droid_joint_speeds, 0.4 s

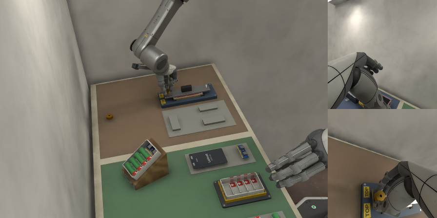R joints 31 82 -75 70 -100 77 -27, 326 -685 52, 0 0 -100, -88 -48 0, 20, tips 15 29 134, 26 66 135, 7 66 136, -11 44 70. L joints 18 25 -38 126 -15 -59 90, 611 68 340, 53 -61 -59, -85 -35 -40, 104, tips 9 10 133, 25 -112 135, 7 -113 135, -11 -113 131. Torso joints 915. Base. Camera 1149 425 944, -48 -66 -58, -76 64 -10

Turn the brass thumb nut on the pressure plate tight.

[-0.19, -0.26, 0.29, -0.96, 1.09, 0.46, 0.80, 0.96, 0.001, 0.015, -0.004, -0.003, -0.010, -0.003, 0.000, -0.008, -0.004, 0.000, 0.000, -0.006, 0.00, 0.00, 0.00, 0.00, 0.00, 0.00, 0.00, 0.00, 0.000, 0.000, 0.000, 0.000, 0.000, 0.000, 0.000, 0.000, 0.000, 0.000, 0.000, 0.000, 0.000, 0.000, 0.000, 0.000]
